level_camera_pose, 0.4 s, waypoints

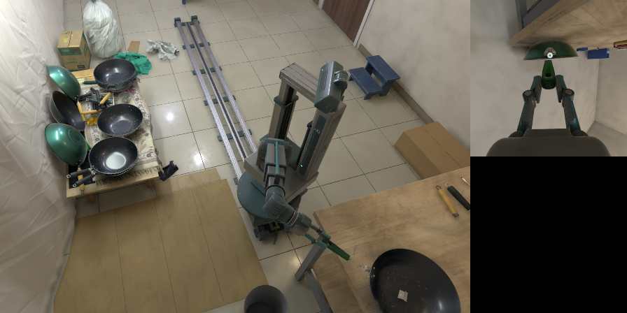R 398 1146 485, 84 31 -45, 48 -3 88, 26. Base. Camera 1827, 4 79 61, 100 -5 0
R600786371584531455548497588026 B500500500

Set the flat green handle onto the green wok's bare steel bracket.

R604786370585532458545499589000
